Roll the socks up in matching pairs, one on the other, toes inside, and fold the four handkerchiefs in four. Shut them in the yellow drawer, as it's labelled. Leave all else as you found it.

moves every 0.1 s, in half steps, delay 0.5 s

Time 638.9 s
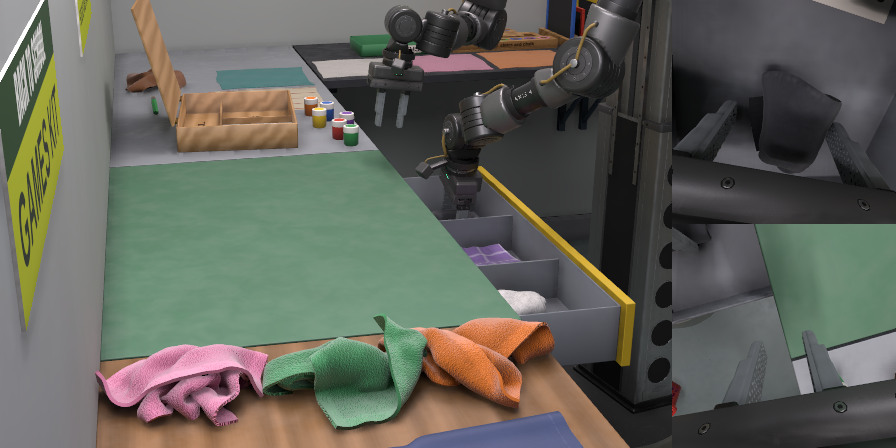C520 R530638788486599497402486483036e585592842 L561681751492598519483480596088e614589698

L501472498
L500478500496500499500e496498499
L501486498
L498492499
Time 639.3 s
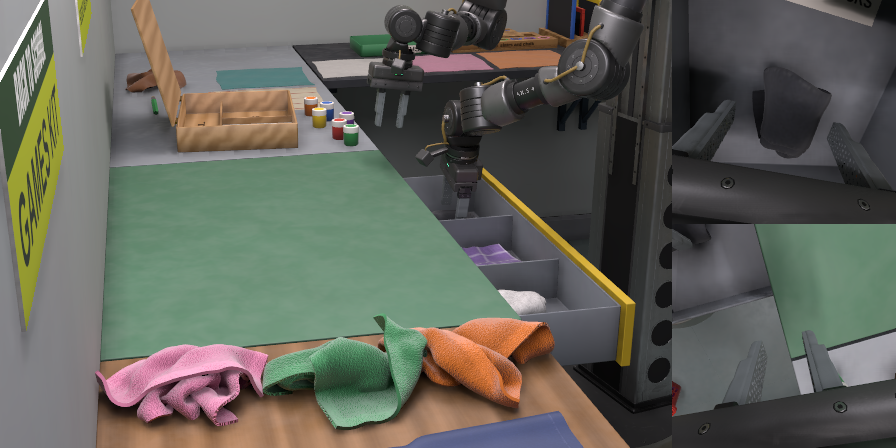C520 R530638788486599497402486483036e585592842 L562675751492598516483483597091e615589696

hold
hold
hold
L503492499499500502493
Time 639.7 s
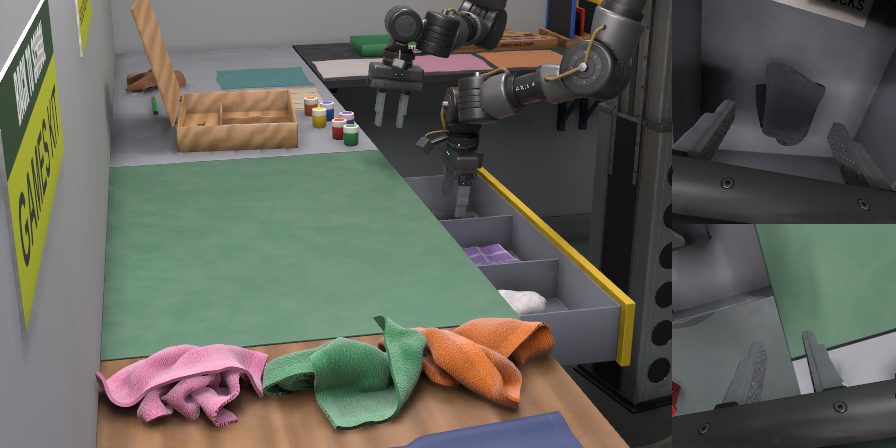C520 R530638788486599497402486483036e585592842 L562670750492599513483486598091e616590695

L503484497501500503485
L504472495503500503500
L504464493503500503484
L506458489505500504500
L509458486505500504492
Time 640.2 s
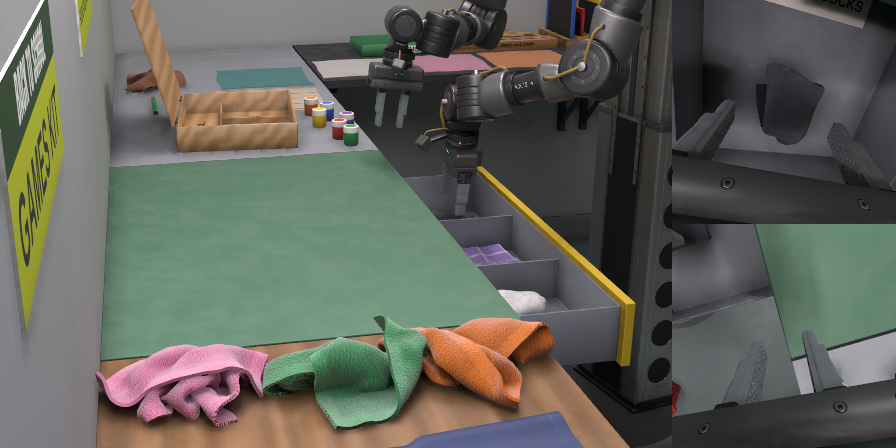C520 R530638788486599497402486483036e585592842 L561669750493599513483486598091e616589696

L509462486504498506500
L510468484504498506492
L511478480504498506500
L515484475504498508491
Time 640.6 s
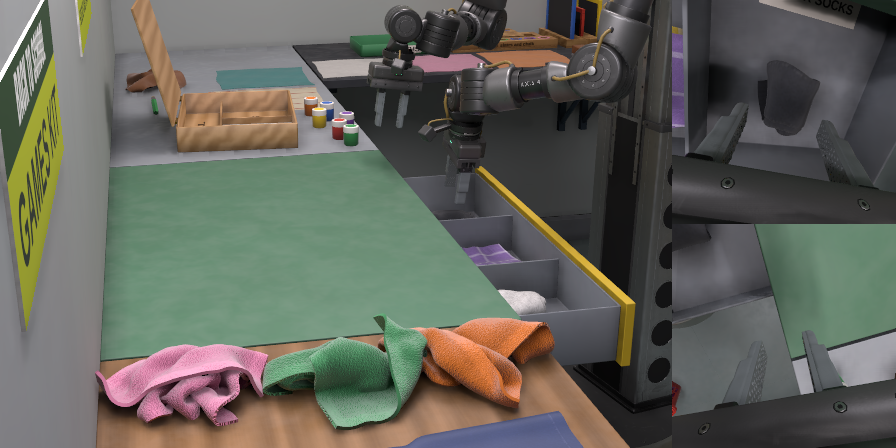C520 R530638788486599497402486483036e585592842 L562663749490598515483484597068e619590694

L519488469504498508500
L522488461504498508491e536500451
L526490454506498508500
L528490450506498508492
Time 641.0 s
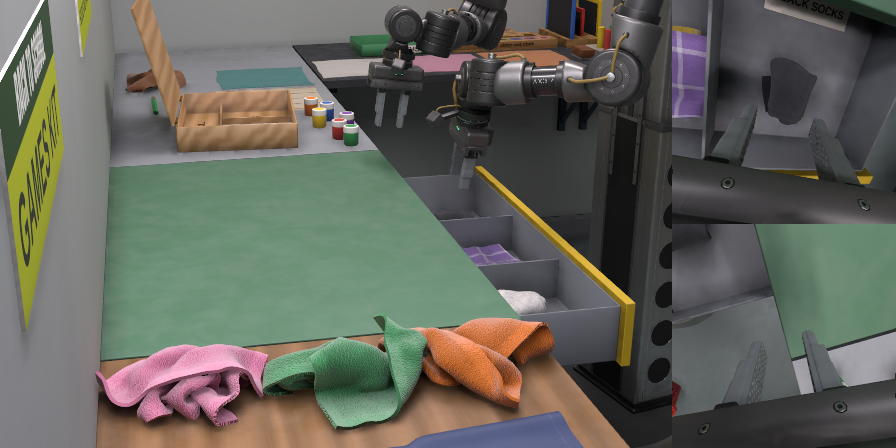C520 R530638788486599497402486483036e585592842 L564655746486597518483480596052e625592692

L531492447505498510500
L533492446503498510491
L536494445505498510500
L536494445505498510492
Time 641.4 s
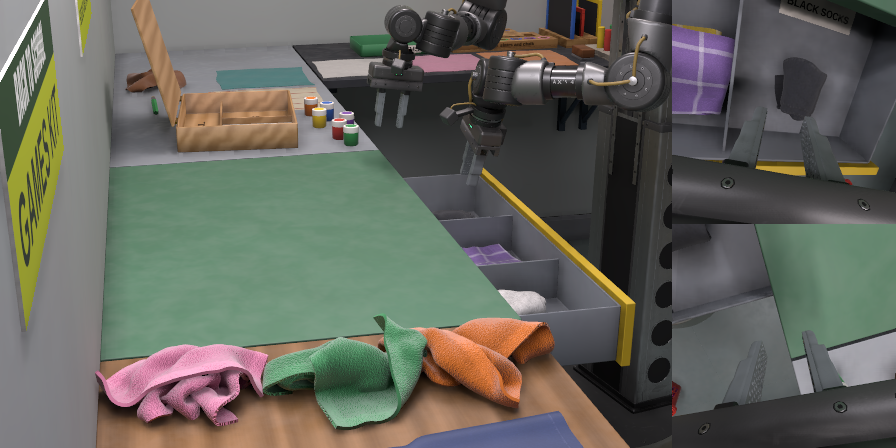C520 R530638788486599497402486483036e585592842 L568653739481596520483476596034e632593685

L535494447504496512500
L536496451506496513492
L537498460506496515500
L535498466506496515500
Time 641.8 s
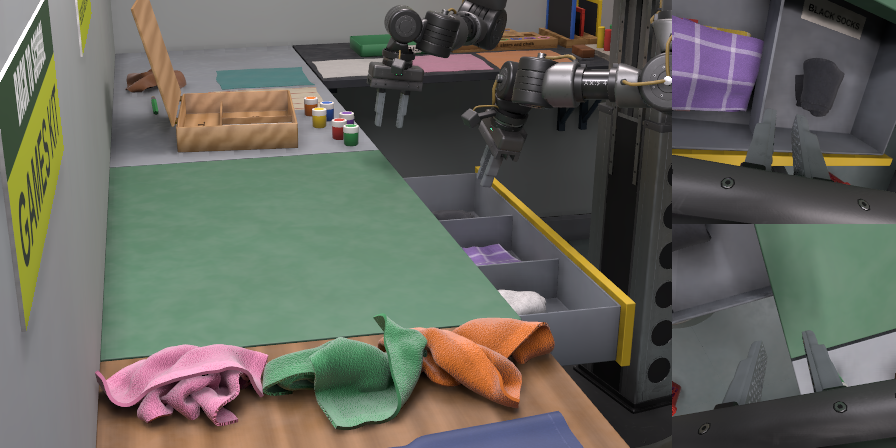C520 R530638788486599497402486483036e585592842 L575651728474594523483472595017e643591672

L538500471497496516500e571474478
L539502473488496517500e576478494
L546504478481496519500
L551504480476494521500
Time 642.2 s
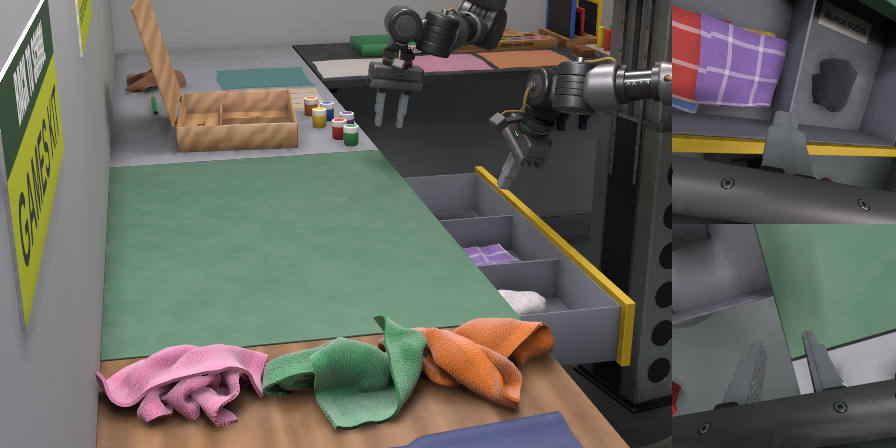C520 R530638788486599497402486483036e585592842 L582650718466590526484467593000e657586660

L553506480473494523500
L553510480473494523500
L550512483473494523500
L543512485476494521500
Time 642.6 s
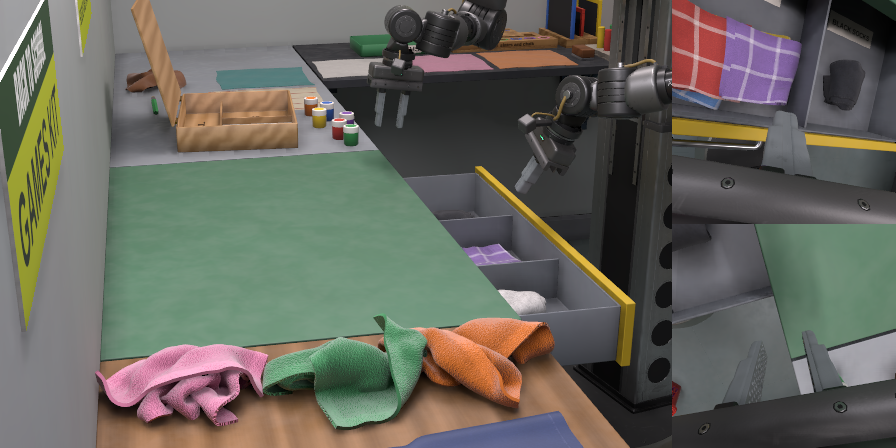C520 R530638788486599497402486483036e585592842 L590650712455587522485469594000e672581655

L531512490480494516500
L522514493485496514500
L512520496489498509500
L504526495492498506500
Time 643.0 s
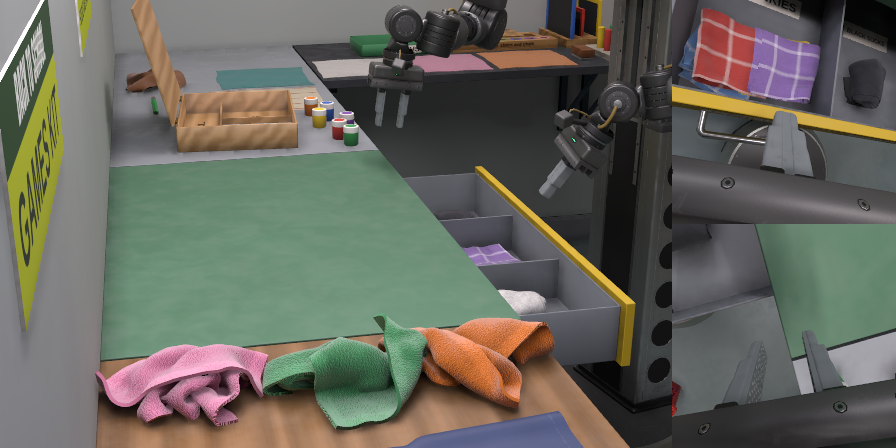C520 R530638788486599497402486483036e585592842 L602652708441580503485485598000e692578666

L497536497495498502500
L495544496495500502500
L497550497497500503500
L497550497497500503500
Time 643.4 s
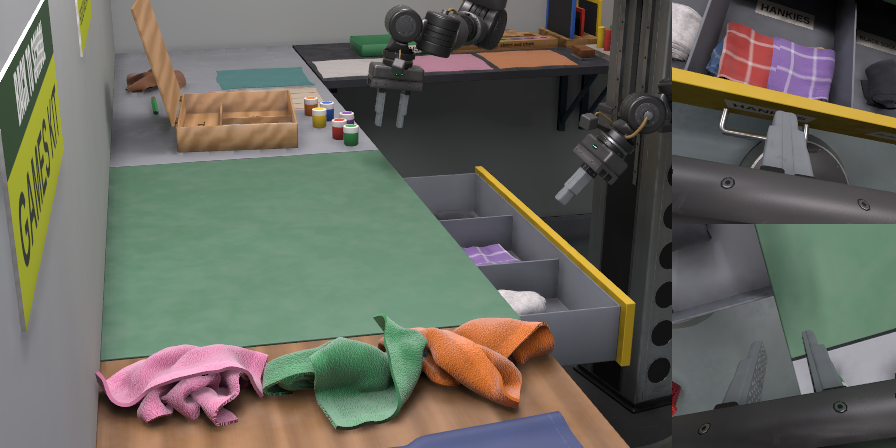C520 R530638788486599497402486483036e585592842 L607655706433574493484495599000e697578674

L497548497
L497542497497500501500
L498534499
L498522499
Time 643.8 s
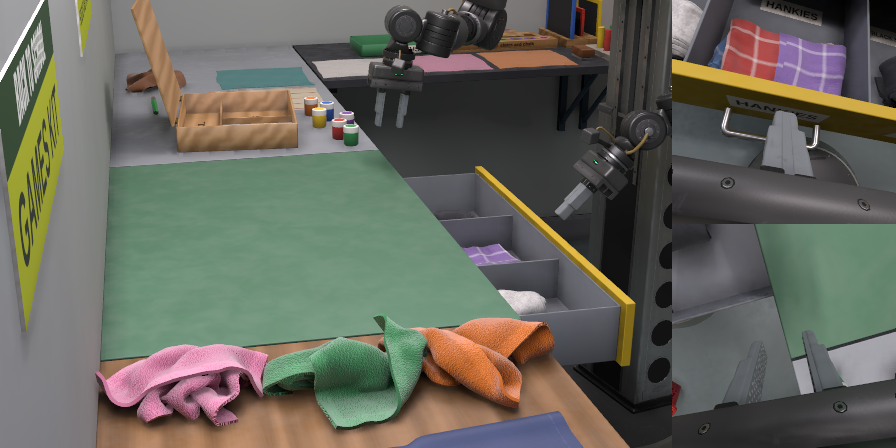C520 R530638788486599497402486483036e585592842 L606662705432572490483498599000e696580677

L500510500
hold
L500500500
L500500500
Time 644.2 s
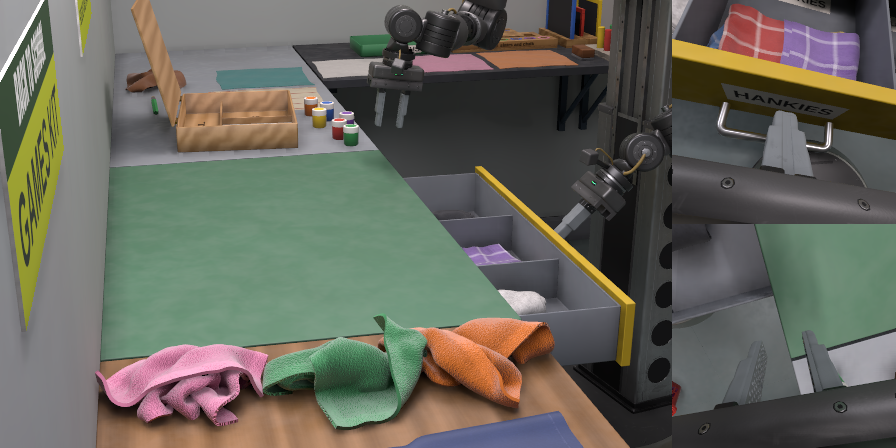C520 R530638788486599497402486483036e585592842 L606672704430571488483500599000e691583681

hold
L498500499
L496500499
L492500499
L488502498e487506495
L484502497
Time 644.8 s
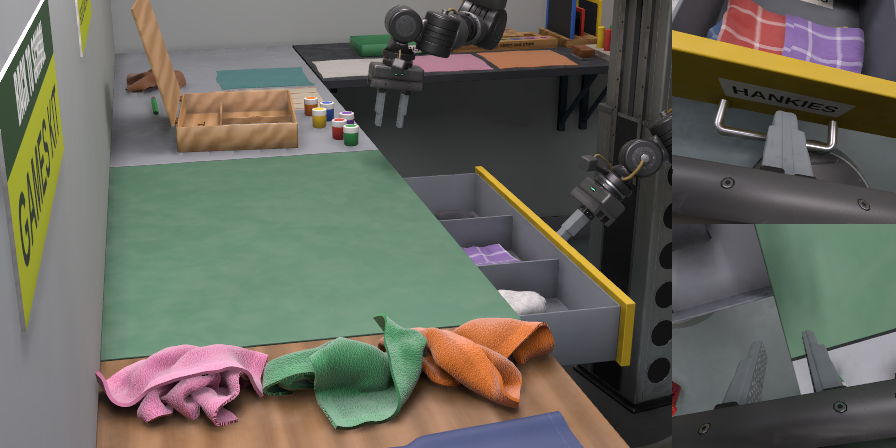C520 R530638788486599497402486483036e585592842 L605673704430571488483500599000e691584681

L484500497
L485500499
L488500498
L490500499
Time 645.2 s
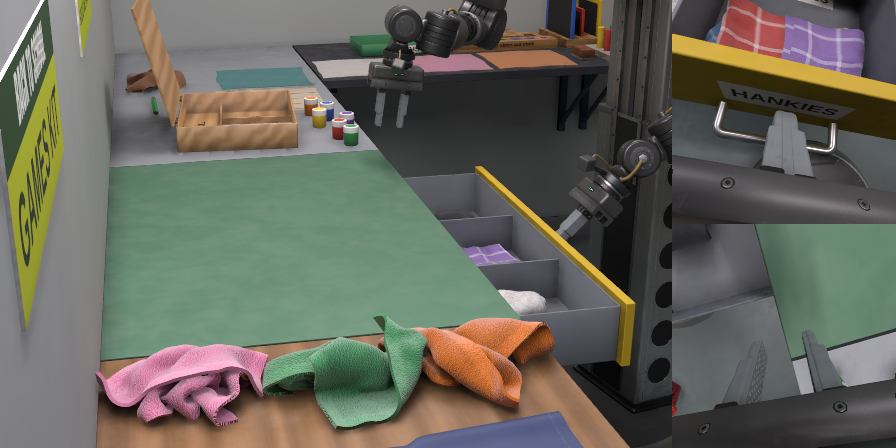C520 R530638788486599497402486483036e585592842 L604673704431571488483500599000e690584681

L489500496
L484500497
L480500495499500502500
L477500494
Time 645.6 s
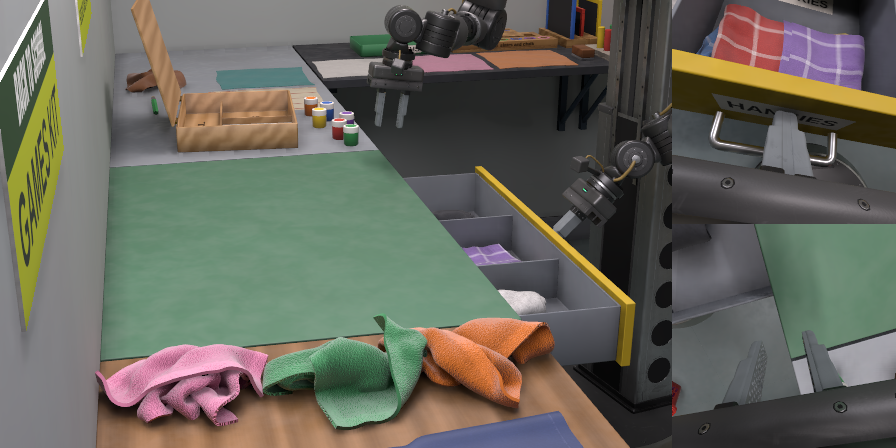C520 R530638788486599497402486483036e585592842 L601673704431571488483500599000e687585681

L470500494
L467500493
L465500492
L465500492
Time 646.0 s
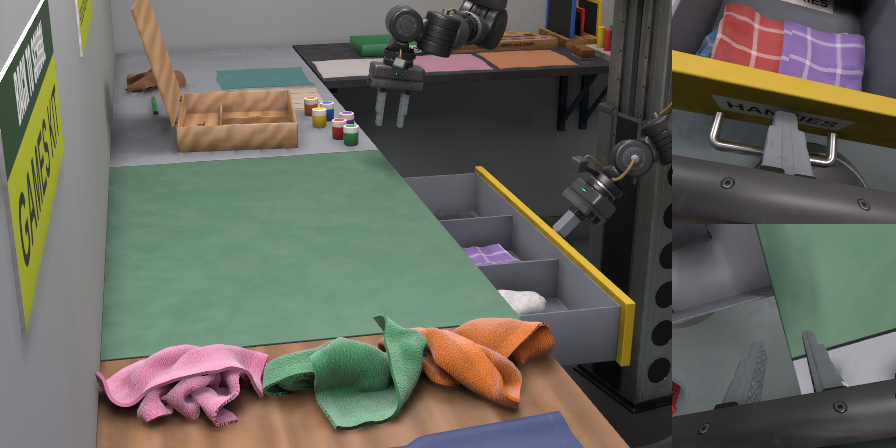C520 R531637788486599497403486483036e585592842 L601673704431571489483500599000e687585681

L463500491
L458500492
L456500491
L455500491
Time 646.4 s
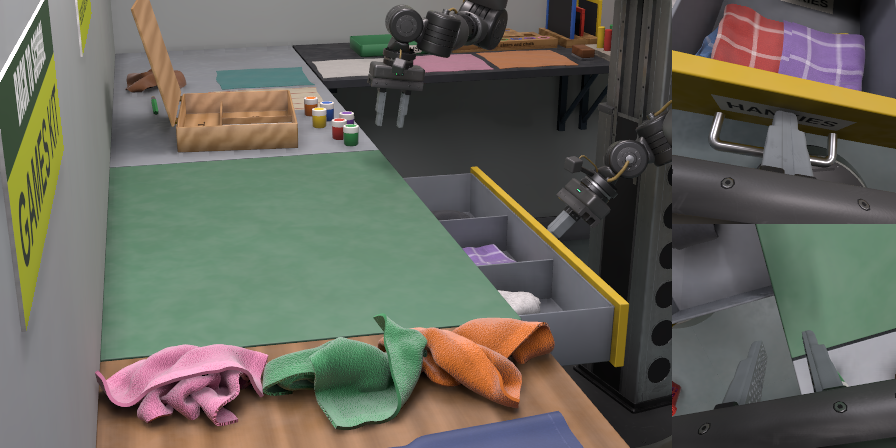C520 R531638788486599497402486483036e585592842 L598673703431571488483500599000e686586681

L455500491
L453500490
L453500490
L455500491
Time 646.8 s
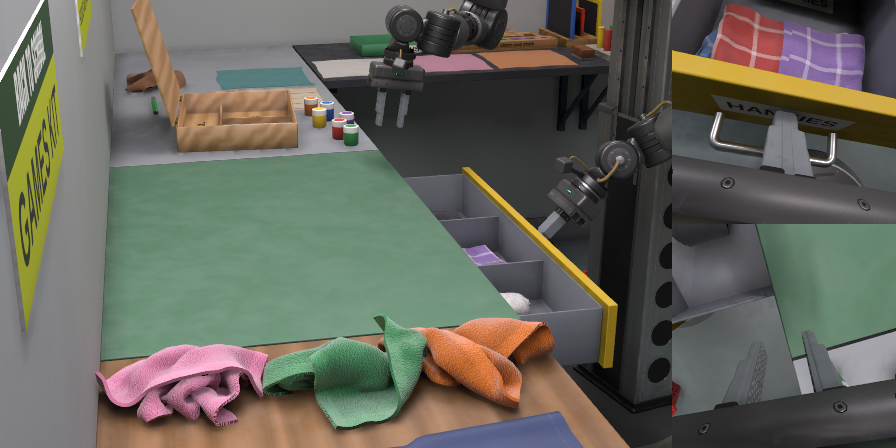C520 R531638788486599497402486483036e585592842 L593673702431571488483500599000e683587680

L453500490
L453500490
L455500491
L455500491
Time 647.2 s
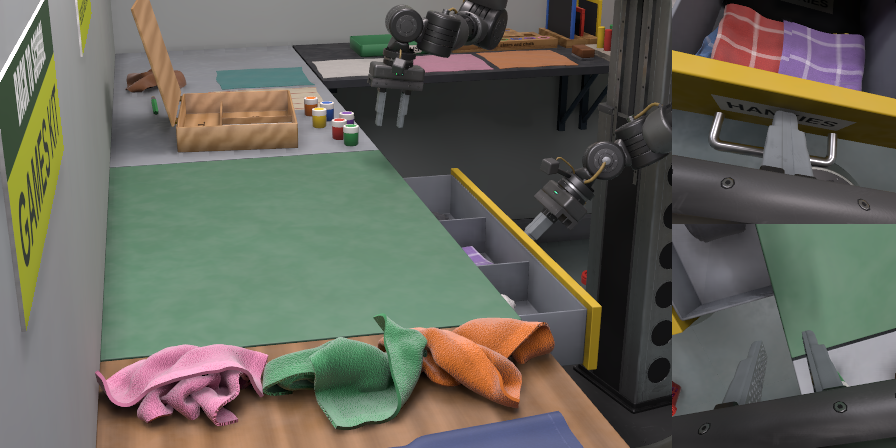C520 R531638788486599497402486483036e585592842 L586673701431571488483500599000e678589680

L456500491e468506495
L457500490
L457500490
L456500491
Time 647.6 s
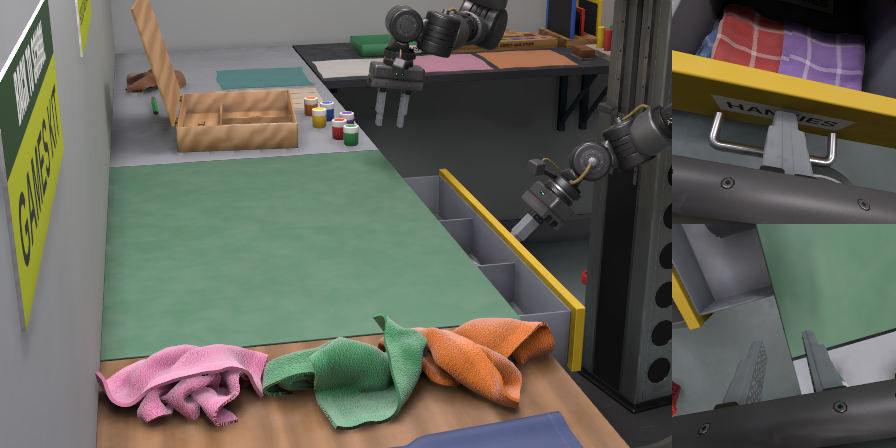C520 R531638788486599497402486483036e585592842 L580673700431571489483500599000e674590680

L456500491
L457500490
L455500491
L453500490
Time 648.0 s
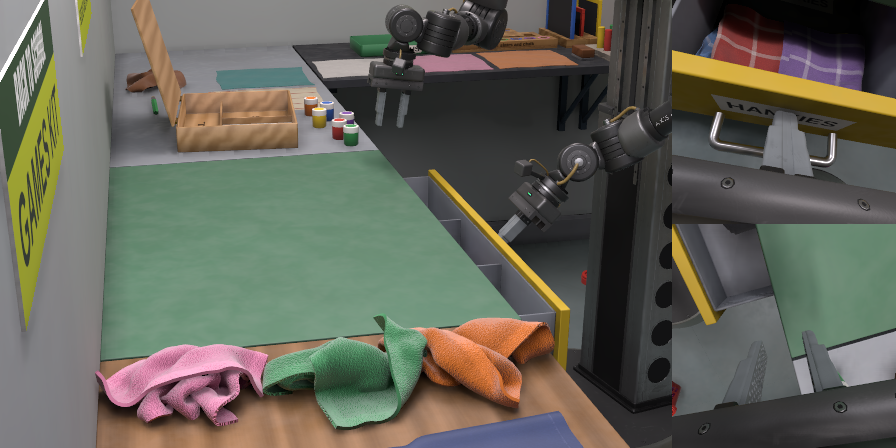C520 R531638788486599497402486483036e585592842 L574673698431571489483500599000e669591679

L453500490
L455500489
L455500489
L457500490
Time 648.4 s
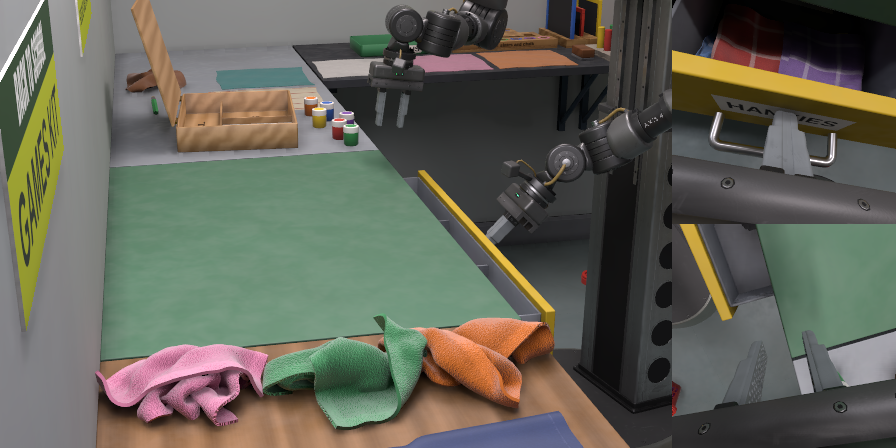C520 R531638788486599497402486483036e585592842 L568673697431571489484500599000e665592680

L457500490
L459500490
L459500490
L461500491
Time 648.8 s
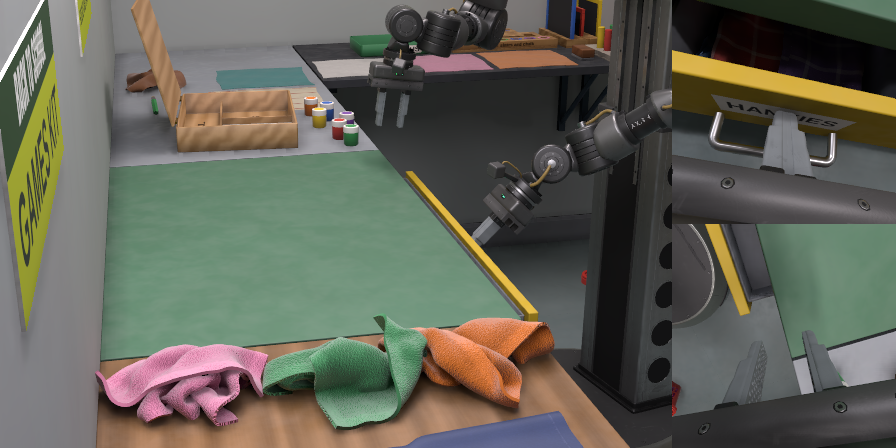C520 R531638788486599497402486483036e585592842 L562674696431571489484500599000e660593680

L465500492
L467500491
L469500492
L471500492
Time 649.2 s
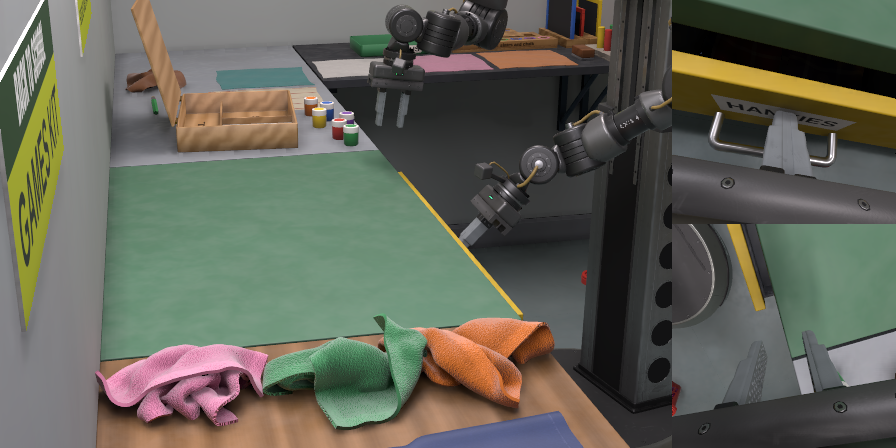C520 R531638788486599497402486483036e585592842 L555674695431571489484500599000e654593680

L473500493
L475500493
L475500493
L475500493
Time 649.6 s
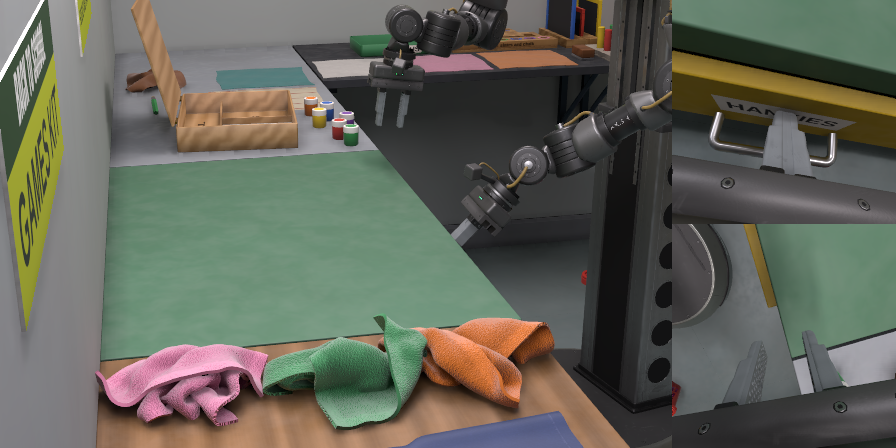C520 R531638788486599497402486483036e585592842 L551674694431571489484500599000e652593681

L477500494
L479500493
L483500494
L485500495
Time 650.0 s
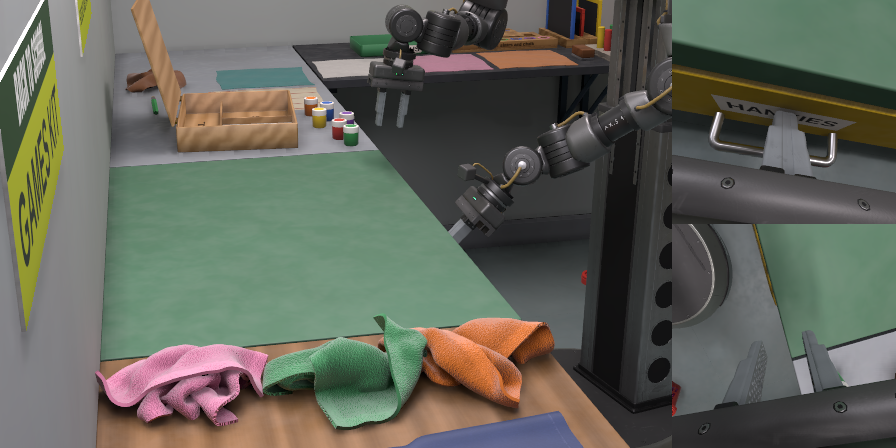C520 R531638788486599497402486483036e585592842 L549674694431571489484500599000e649594681

hold
hold
L485500495
L483500494
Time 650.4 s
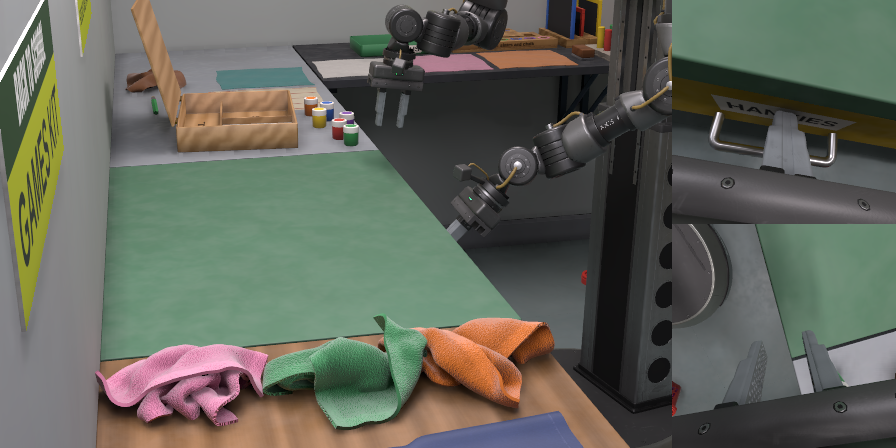C520 R531638788486599497402486483036e585592842 L547674693431571489484500599000e647594681

L481500494
L479500493
L479500493
L479500493
L479500493
L477500492
hold
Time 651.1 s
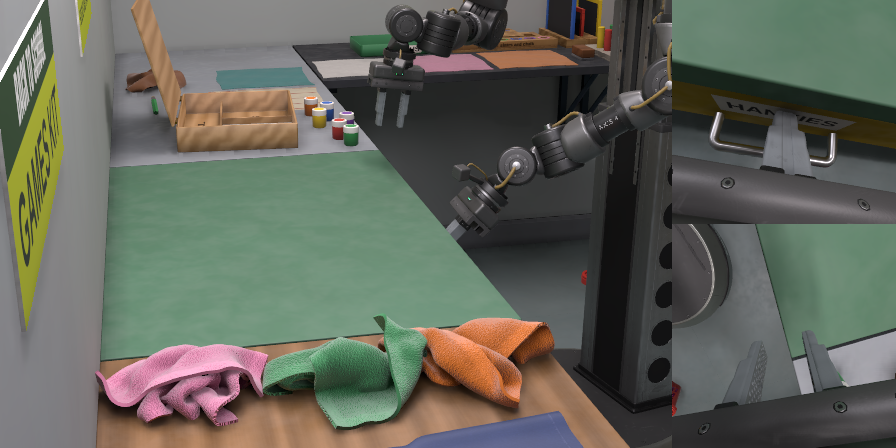C520 R531638788486599497402486483036e585592842 L546674693431571489484500599000e647594681

hold
hold
L483500494
L489498496e493498496
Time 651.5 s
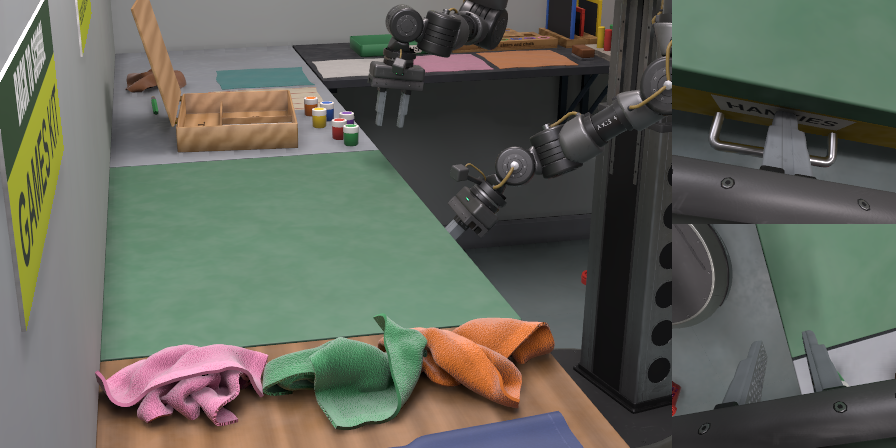C520 R531637788486599497403486483036e585592842 L546674693431571489484500599000e646594681

L501498498
L515496501
L528496503
R502498501500500500510 L538496507500500500516
R506498502 L540492507
R508498501500500500521 L542488506500500500531
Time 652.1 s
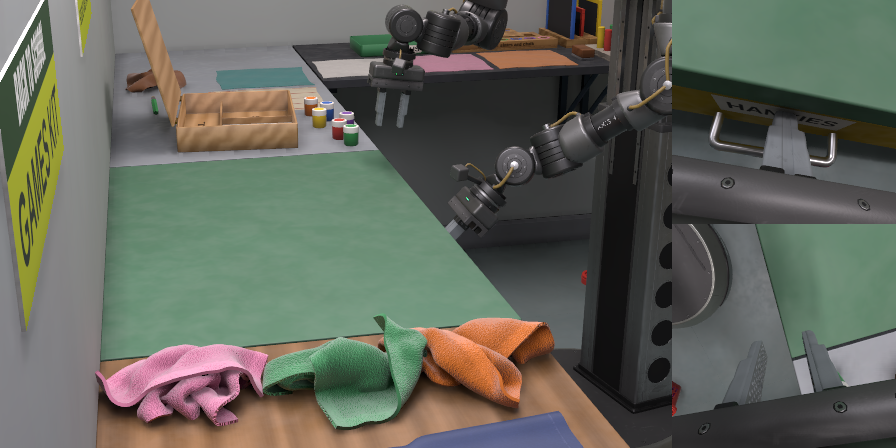C520 R530638788486599497402486483036e585592842 L546674693431571489484500599000e646593681

R516500501 L546484507
R522498503500500500511 L551478507499500502518
R528496505 L554472510
R532494507500500500510 L557468507500500500518
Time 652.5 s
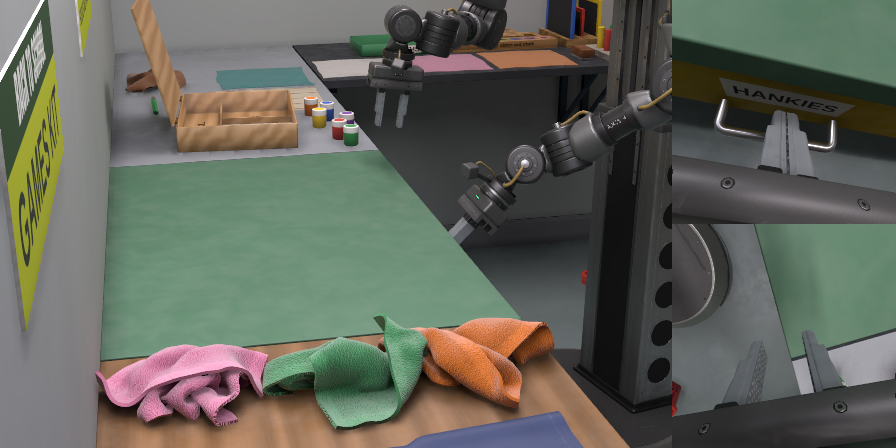C520 R530637788486599497402486483046e585592842 L552672694431571488483500599015e652593680

R534494505 L557466507e553486482
R534496505500500500511 L557466507500500500518e550484483
R534496505 L552468507e546486488
R534494505500500500510 L548468508500500500517e543486492
